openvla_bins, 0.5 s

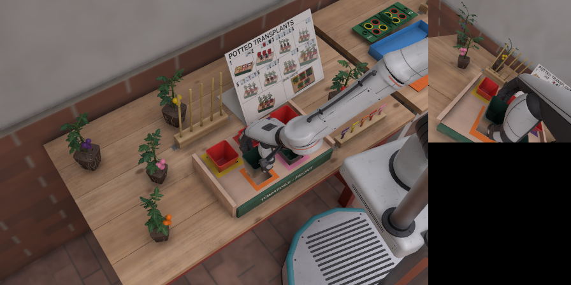R 134 51 1392, -1 58 81, -56 -67 48, 63, tips 21 23 176, 34 107 178, 9 107 178, -14 60 79, -31 60 72. Base. Camera 2119, 0 -58 -82

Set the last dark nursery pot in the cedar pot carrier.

139 132 144 128 128 128 90 128 128 128 128 128 128 128 128 128 128 128 128 128 128 128 128 128 128
